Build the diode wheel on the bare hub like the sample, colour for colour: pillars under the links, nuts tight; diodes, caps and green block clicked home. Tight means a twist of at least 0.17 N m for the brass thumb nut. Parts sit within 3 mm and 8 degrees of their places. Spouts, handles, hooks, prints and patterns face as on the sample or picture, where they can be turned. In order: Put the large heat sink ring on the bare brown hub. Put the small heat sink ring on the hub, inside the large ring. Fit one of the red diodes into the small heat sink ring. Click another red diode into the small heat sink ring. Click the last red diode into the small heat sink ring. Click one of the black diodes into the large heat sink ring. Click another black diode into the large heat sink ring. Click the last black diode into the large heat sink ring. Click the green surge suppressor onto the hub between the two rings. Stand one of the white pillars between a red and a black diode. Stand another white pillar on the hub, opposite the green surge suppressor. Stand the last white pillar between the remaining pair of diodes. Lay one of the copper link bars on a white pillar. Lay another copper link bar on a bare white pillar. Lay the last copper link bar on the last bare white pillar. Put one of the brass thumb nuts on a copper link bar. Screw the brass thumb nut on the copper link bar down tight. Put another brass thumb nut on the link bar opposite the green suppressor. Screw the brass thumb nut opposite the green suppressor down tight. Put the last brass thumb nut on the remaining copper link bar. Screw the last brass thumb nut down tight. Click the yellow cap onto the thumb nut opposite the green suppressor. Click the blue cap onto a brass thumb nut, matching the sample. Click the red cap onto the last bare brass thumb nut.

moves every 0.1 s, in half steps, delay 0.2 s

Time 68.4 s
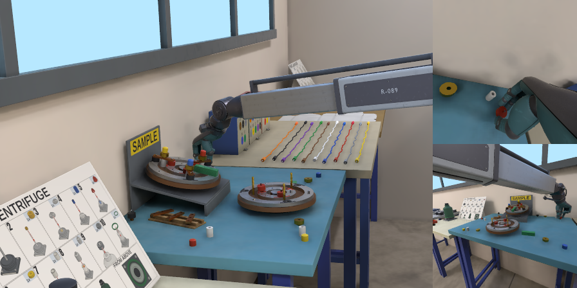C513 R485626749500600500437500578019t515528622i524563623m506562623r491532579l482532571e523573713

R500498500t500508498i499495499m500494498r500499496l502499496
R500494500t500509497m500493497r500499496l502500496
R499484498t501511497i499494499m500493497r500499496l501500496
R501474496500498500500t501512496m499493497r500499496l501499496
R508466485500488500500t501513496r500499496l500499496
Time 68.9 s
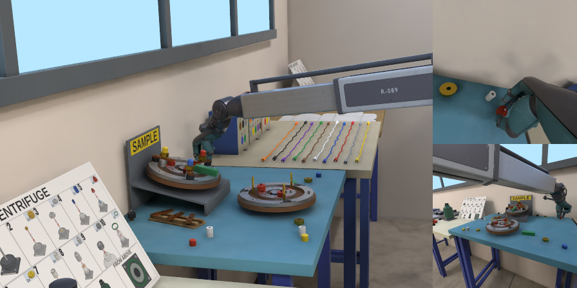C513 R485626749500600500437500578016t515532622i524562623m506563623r492530574l483531565e523573713

R516460472500478500500r500499496l500500496
R528460455500466500500r500499496
R537468438499452498500t501514495i499494498m500492497r500500496l500501498
R544476423499440498500t501516494i499493498m500491497r500500496
R549482412498432501500t501517494i499492498
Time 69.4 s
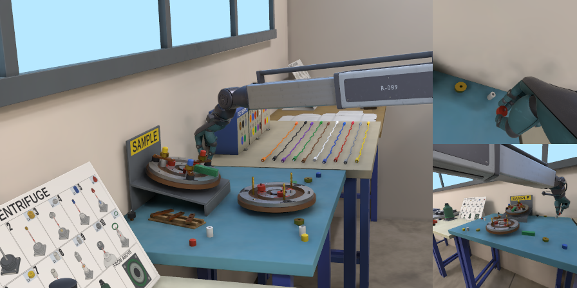C513 R488617743500600500426500567015t515532622i524561623m506563622r492528568l483531558e529565709

R555490409498428501500r500500497
R556496406498426501500t501516494m500491496
R555500404497426499500
R555500404497426499500
R553500405497426499500
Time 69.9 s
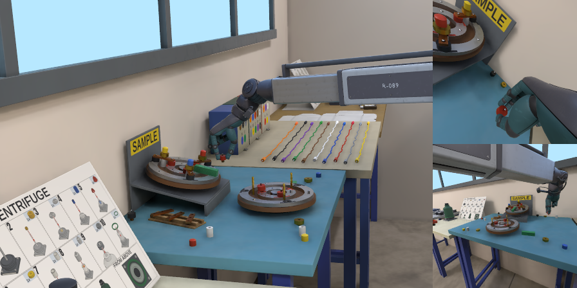C513 R503613720500600501401500510014t515533622i524562623m506563623r492528565l483531557e547561702

R553502405497426499500
R553502405497426497500
R555500404497426497500
R556500406497424497500
R556502406497424497500
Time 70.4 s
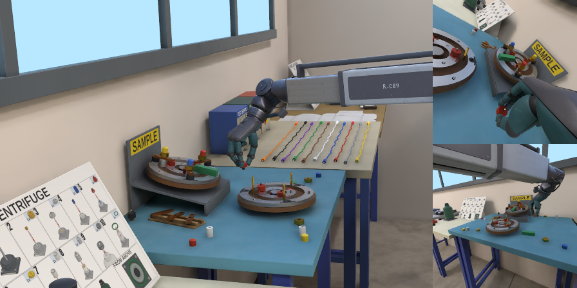C513 R518613694499600501417500444014t515533622i524561623m506563623r492528565l483531557e556560693

R553502405497426499500
R553500405499426498500
R549500412499432496500
R542502428499442496500
R532506443497454497500
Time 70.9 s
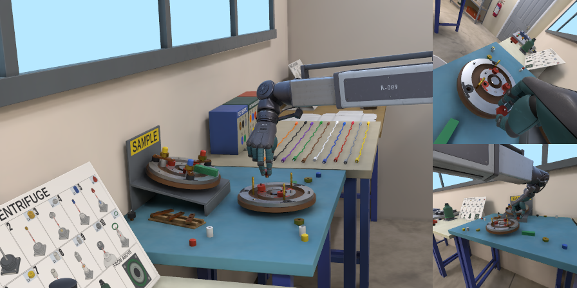C513 R533613668499600501473501404014t515533622i524561623m506563623r492528565l483531557e556560678

R526508456497466497500
R518510471499476498500
R509512482499486498500
R504510492499494498500
R499508498
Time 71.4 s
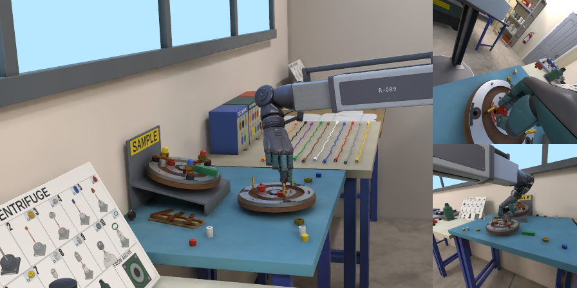C513 R542614653499600500512500401014t515533622i524561623m506563623r492528565l483531557e555561665

hold
hold
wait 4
R499502504t500515495i498491498m500490496
R500506506497500499500
R499508504
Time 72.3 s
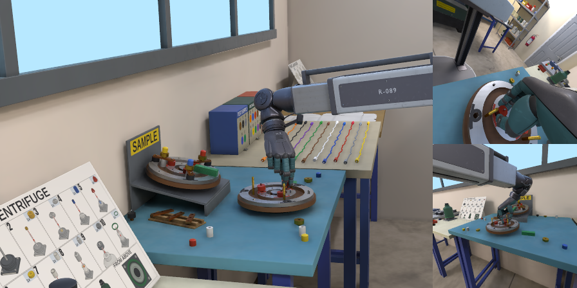C513 R543616652500600500515500401014t515533622i524561623m506563623r492528565l483531557e554563664

R500508500
R500508500t502517494i499494498
R498510501
R498512501
R498514501
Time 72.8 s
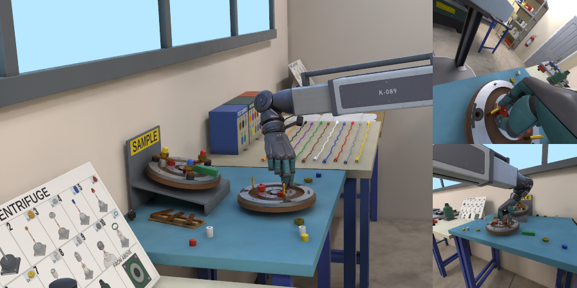C513 R543617653500600499515499401014t514532622i524560622m506562622r492528565l483531557e554564665

R499516503
R498516501
R496516501
R496516501t503518493m499492497
hold
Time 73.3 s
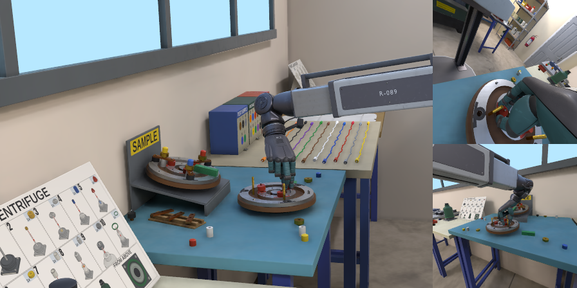C513 R543619653500600499515499401014t514532622i524560622m506562622r492528565l483531557e554565665

hold
hold
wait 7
R499508503t503515495i499495498m500493497
R499504503t501506498i499498499m500497499r500500499
R499502503500498500500t500499500i500501500m500501500r500500501
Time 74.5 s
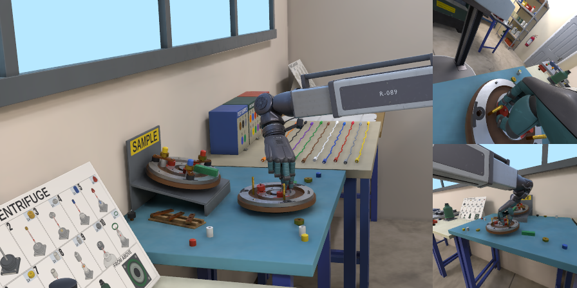C513 R543619653500600499515499401014t514532621i524560622m505562622r492528565l483531557e554566665

Rr499500500
Rt500499500r500500499
R498502501500502500500t500499500i500501500m500501500r500500499
R498498501t500498500i500502501m500502500
R498494501t500495500i500504501m500505500
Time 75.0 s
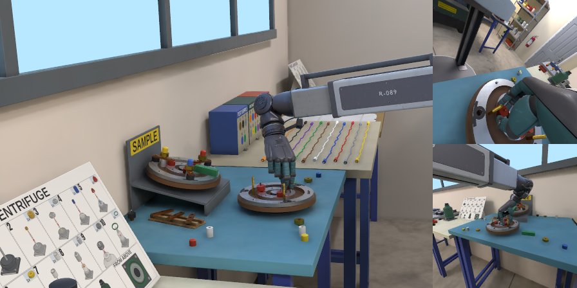C513 R543619653500600499516499401017t513531621i524562623m505564622r492528565l483531557e554565665

R498486501t500497500
R497480499t501499500i500504500m500502500r500501505l500499505
R497480499t501500500r500501506l500499507
R498484501502500499500i500502500l500500506
Ri500501499m501500500r500501503l500500506
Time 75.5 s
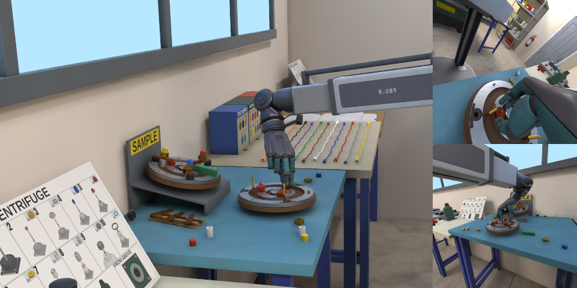C513 R543615653500600499515499401026t514527621i524567624m505569622r492529568l483531559e554563665

Rr499501503l500500505
Rt501500501r499501503l500500504
Rr500501503
Rr500501503l500501502
Rl500501502
Rl500501502
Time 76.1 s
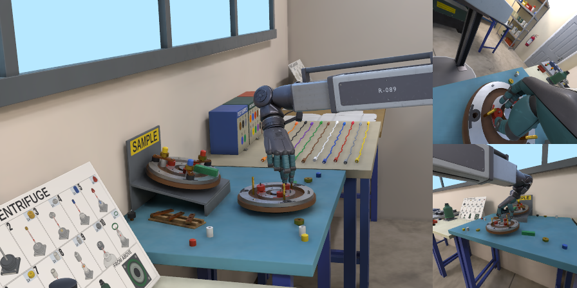C513 R543614653500600500515500401027t515527622i524569623m506568622r491530575l482530567e554561664

Rl500501502
Rt500502500l500501502
Rt500506500i500497501m500496501
hold
Rt500505500i500496500m500495500
Rt500505500i500494499m500494500
Rt500504500i500493499m500494500
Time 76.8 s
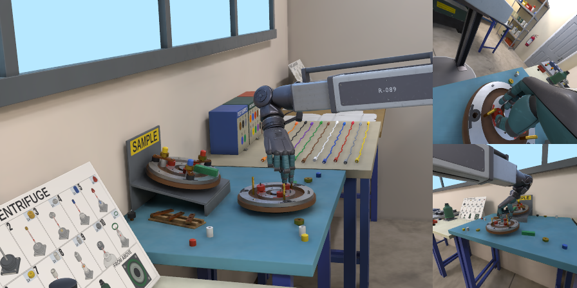C513 R543614653500600500515500401020t515531622i524567623m506566623r491531578l482532570e554561664

Rt500504500m500495500
Rt500504500m500494500
Rt500504500i500497500m500494500
Rt500505500i500495499m500494500
Rt500505500i500495499
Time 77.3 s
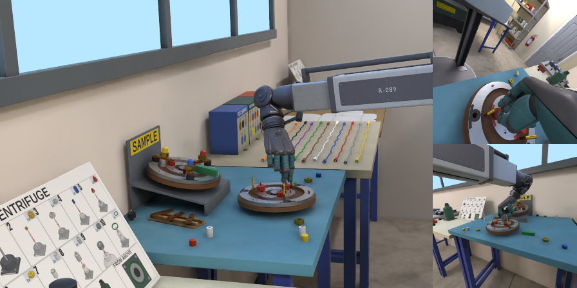C513 R543614653500600500515500401004t515538622i524559622m506556623r491531578l482532570e554561664

R498502501t500501499i499499499
R498504501t500506497i499497499m500496498r500500499l501500500
R498508501t501512494i498494498m499493496r500499496l501500497
R500512500t502518492i498491497m499490495l502499496
R500514500t501509497i499496499m499494498r500499496l502500496
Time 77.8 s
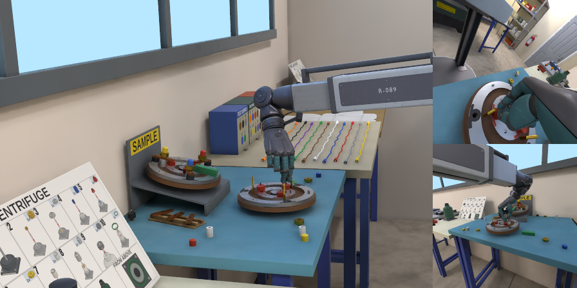C513 R543614653500600500515500401000t516543621i523553621m507551623r491531578l482532570e554561664

R498514501t500502500i500499500m500499500r500499496l502500496
R497518499t500505498i500498499m499499500r500499496l501499496
R497522499r500499496l500500498
R497522499r500500497
R497524497l500500501
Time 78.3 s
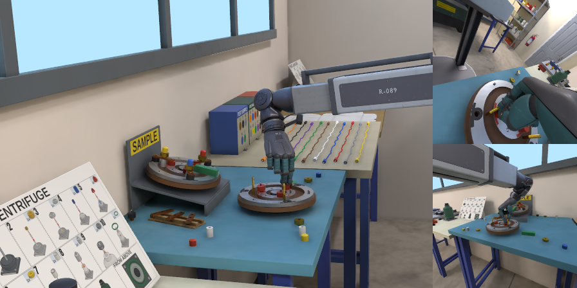C513 R543616653500600500515500401000t515544620i524553621m506547621r492530572l483531563e554563664

Rr500500499l500500502
R499524498
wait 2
R499512498t500503500i499499500m501503501r499500500l501500502
R499502498t500494502i501507502m501512502r500501503l500500503
R498496501498502501500t499483502i501514502m501518501r500500504l500500505
R496492508498506501500t499481501i500516501m501521501r500501504
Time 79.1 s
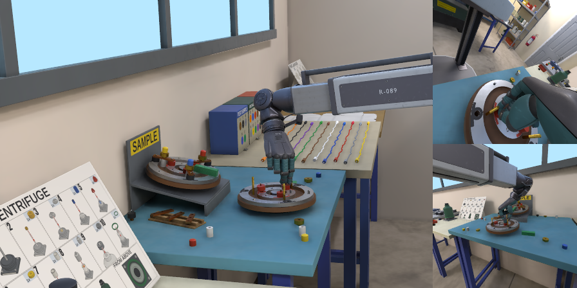C513 R543616653500600500515500401000t516544620i524554621m506547621r492530572l483531564e554563664

R493488523500516500500t499485500i499511500m500516500r500501503
R489488537499526498500t500493500i499505500m500508500r500501502l500501502
R483494552499538498500l500501502
R477498566499550498500
R467500580499562498500l500501502
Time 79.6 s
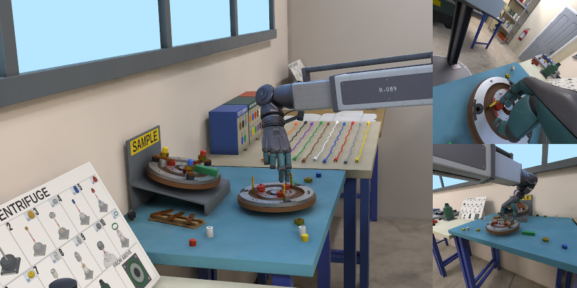C513 R541614657500600500504500400031t515524622i524571623m507571622r492531577l482531568e555561669

R459500587501572497500
R454500586501578497500
R451500583499578498500
R446500579500578500500
R441500572500578500500
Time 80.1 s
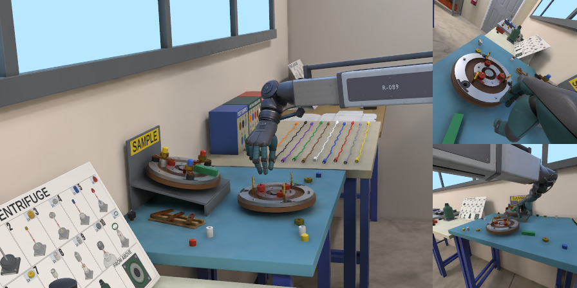C513 R532613678503600498446500416032t515524622i523571623m507571623r492531578l482532570e559561686

R437500565500578500500
R433500560500576500500
R429500554500578500500
R425500547501578502500
R419500541501578502500
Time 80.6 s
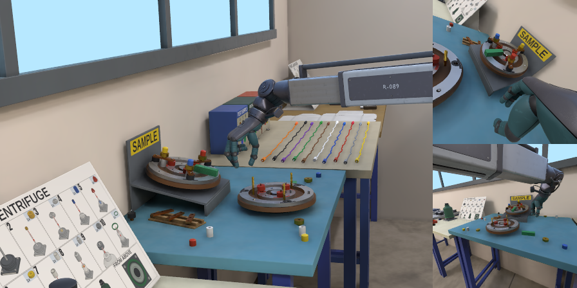C513 R514613699502600493402501480032t515524622i523571623m507571623r492531578l482532570e557561693

R415500536501576502500
R411500531501576502500
R407500524501578502500
R401502518501578502500
R401504513501574502500
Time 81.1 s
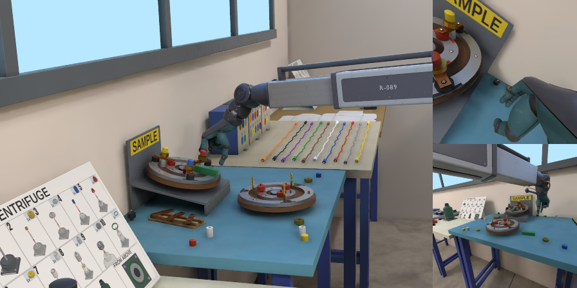C513 R492613709497600491414501551032t515524622i523571623m507571623r492531578l482532570e540561687

R412508507503566503500
R425512503503554503500
R443516500503538501500
R460520498500526500500
R477520499500516500500
